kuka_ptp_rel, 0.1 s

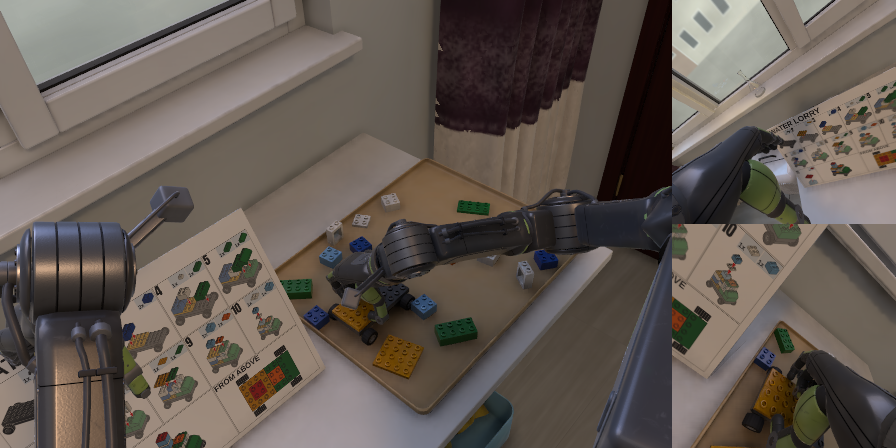R joints 40 30 -52 110 17 -94 65, 495 -141 43, -1 0 -100, 97 -22 -1, 33, tips 16 13 109, 15 80 110, 6 43 74, -10 40 66, -21 39 59. L joints 95 48 -59 97 70 -98 42, 532 249 366, 0 0 -100, -100 0 0, 96, tips 15 12 123, 21 -106 124, 4 -106 125, -13 -107 122, -28 -104 102. Torso joints 373. Base. Camera 116 385 835, 45 -59 -67, -84 -53 -9

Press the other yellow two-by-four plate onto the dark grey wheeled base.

R: PTP_REL {A1 0.02, A2 -0.01, A3 0.00, A4 -0.08, A5 0.02, A6 0.04, A7 -0.03}
R: GRIP(33.6)
L: PTP_REL {A1 -0.01, A2 -0.05, A3 -0.02, A4 -0.08, A5 -0.02, A6 0.02, A7 -0.04}
